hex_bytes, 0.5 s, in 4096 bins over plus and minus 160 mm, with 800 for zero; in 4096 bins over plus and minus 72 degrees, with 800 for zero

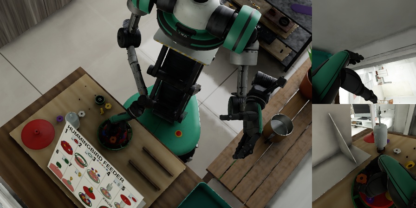R -36 1556 585, -16 67 -73, -98 -1 20, 14, tips 16 27 124, 15 67 125, 7 44 69, -10 40 62, -21 39 56. L 314 955 378, -87 -10 -48, -43 -31 85, 96, tips 15 12 123, 21 -106 124, 4 -106 125, -13 -107 122, -28 -104 102. Base. Camera 1628, 9 89 44, 100 -10 0

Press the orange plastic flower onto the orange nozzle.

81A7FE7E67F88047F5FEC8008008008008008008028027B97F580B7CA7F68087DD800800800800800800000800800800800800800800800800800800800800800800800800800
